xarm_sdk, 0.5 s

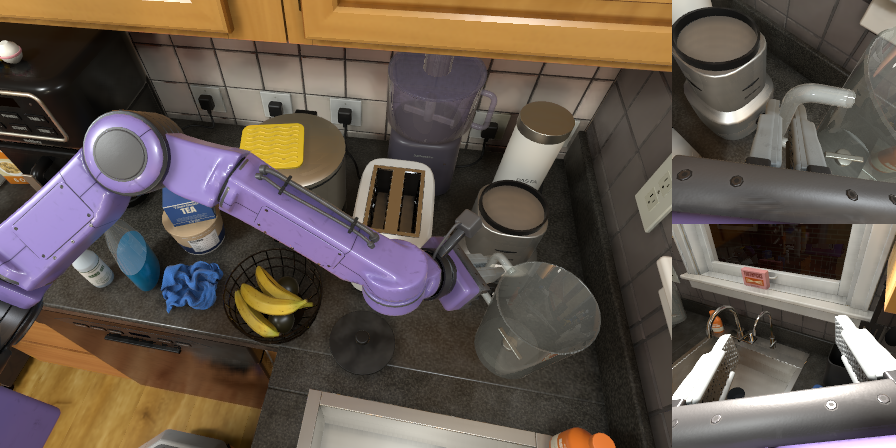R 502 -377 511, 87 44 -20, 48 -86 16, 94. L 720 468 244, 70 48 -54, 56 -83 -2, 11. Camera 568 117 815, -14 56 -81, 98 19 -4
right.set_servo_cartesian([501.5, -376.9, 511.5, 141.7, -75.2, 66.3])
right.set_gripper_position(850)
left.set_servo_cartesian([719.7, 467.7, 244.5, -177.9, -57.5, 32.0])
left.set_gripper_position(102)

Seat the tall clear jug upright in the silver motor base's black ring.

right.set_servo_cartesian([500.2, -377.5, 511.8, 141.5, -75.2, 66.5])
left.set_servo_cartesian([702.8, 559.7, 339.2, -180.3, -57.8, 53.7])
left.set_gripper_position(0)
